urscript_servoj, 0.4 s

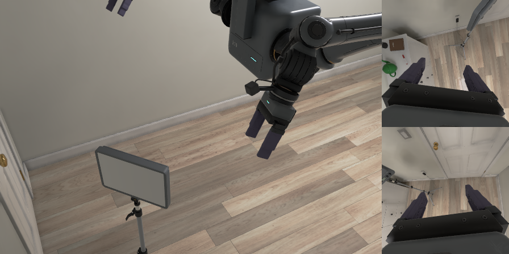R joints 27 129 -23 121 -31 27 -57, 449 -452 1433, 62 23 -75, 21 -97 -13, 94. L joints 31 133 -16 126 -58 26 -76, 364 489 1427, 42 7 -91, -31 -93 -21, 94. Torso joints 624. Base. Camera 812 1019 2038, -34 -69 -64, -90 43 1
servoj([0.4690, 2.2505, -0.4041, 2.1070, -0.5370, 0.4629, -0.9939]) # right
rq_move(0) # right
servoj([0.5338, 2.3261, -0.2866, 2.2049, -1.0170, 0.4527, -1.3257]) # left
rq_move(0) # left
set_torso([0.624])
set_base([0.000, 0.000, 0.0000])

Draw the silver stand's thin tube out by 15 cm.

servoj([0.4680, 2.2494, -0.4025, 2.1082, -0.5364, 0.4613, -0.9922]) # right
servoj([0.5326, 2.3267, -0.2864, 2.2022, -1.0174, 0.4530, -1.3277]) # left
set_base([0.014, 0.041, 0.0000])
